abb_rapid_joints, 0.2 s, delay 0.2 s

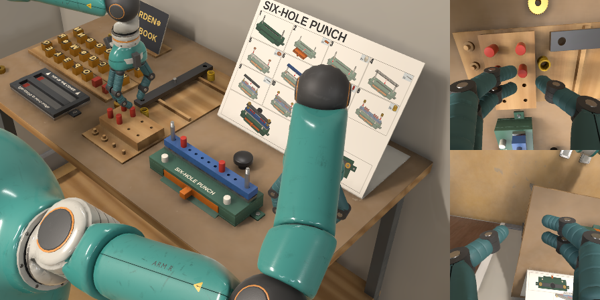R joints 152 112 -93 111 -66 112 109, 381 -413 213, 0 0 -100, -25 97 0, 40, tips 0 -29 146, 12 28 146, -12 28 146. L joints 134 73 -94 106 -72 83 53, 505 191 80, 0 0 -100, 100 -10 0, 22, tips 0 21 144, 12 -18 146, -12 -17 146. Torso joints 348. Base. Camera -193 -803 909, 55 54 -64, 71 -71 1
T_ROB_R: MoveAbsJ [152.5,112.2,-92.7,111.2,-66.1,112.3,109.1], vmax, fine, tool0;
T_ROB_R: g_MoveTo 40.1;
T_ROB_R: Set_thumb [0.0,-29.0,145.6];
T_ROB_R: Set_index [11.5,28.2,146.5];
T_ROB_R: Set_middle [-11.5,28.2,146.5];
T_ROB_L: MoveAbsJ [133.6,73.0,-93.8,106.1,-71.5,83.1,53.2], vmax, fine, tool0;
T_ROB_L: g_MoveTo 21.6;
T_ROB_L: Set_thumb [0.0,21.4,144.3];
T_ROB_L: Set_index [11.5,-17.6,145.9];
T_ROB_L: Set_middle [-11.5,-17.0,146.0];
Set_torso [348.3];
Set_base [0.0,0.0,0.0];

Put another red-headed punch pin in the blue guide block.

T_ROB_R: g_MoveTo 40.3;
T_ROB_R: Set_thumb [0.0,-29.3,145.7];
T_ROB_R: Set_index [11.5,28.4,146.8];
T_ROB_R: Set_middle [-11.5,28.4,146.7];
T_ROB_L: MoveAbsJ [131.9,72.6,-94.3,106.8,-73.0,81.3,54.3], vmax, fine, tool0;
T_ROB_L: g_MoveTo 12.4;
T_ROB_L: Set_thumb [0.0,16.3,145.0];
T_ROB_L: Set_index [11.5,-12.5,146.3];
T_ROB_L: Set_middle [-11.5,-10.9,146.6];
Set_base [0.1,0.0,0.0];
